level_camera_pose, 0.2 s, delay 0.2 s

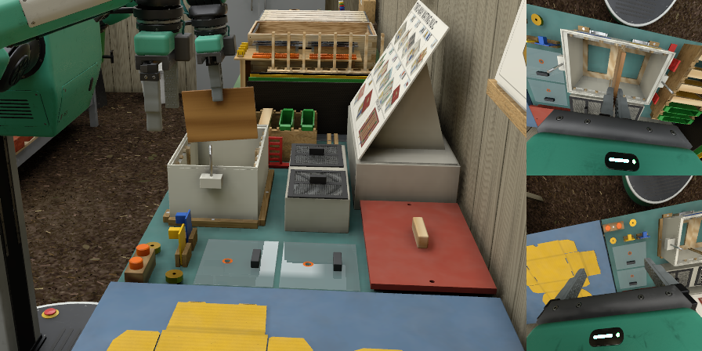R -148 277 975, 0 100 0, 8 0 100, 110. L -90 342 1321, 9 100 -1, 8 0 100, 5. Base. Camera 1344, 0 36 93, 100 0 0
R463569494500600500508500600110 L477585580509600499508500600005 B500500500

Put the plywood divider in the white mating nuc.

L477588581509600499508500600000
